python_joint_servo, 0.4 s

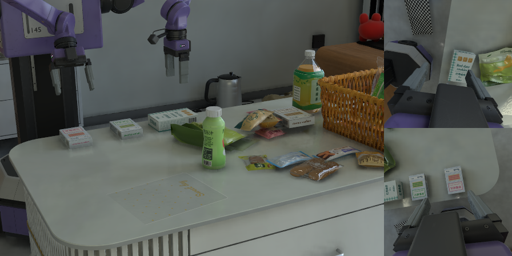R joints 122 13 62 132 -85 -81 146, 369 -9 144, 50 0 -87, 0 -100 0, 94. L joints 164 66 6 129 -56 -78 154, 384 326 143, 0 0 -100, 100 0 0, 94. Torso joints 425. Camera 2127 -473 637, -85 41 -33, 44 90 -1
right.servo_j([2.121, 0.220, 1.077, 2.305, -1.488, -1.417, 2.544])
right.gripper.move(0.094)
left.servo_j([2.857, 1.144, 0.102, 2.257, -0.984, -1.370, 2.686])
left.gripper.move(0.094)
torso.move(0.425)

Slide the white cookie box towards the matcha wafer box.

finish()
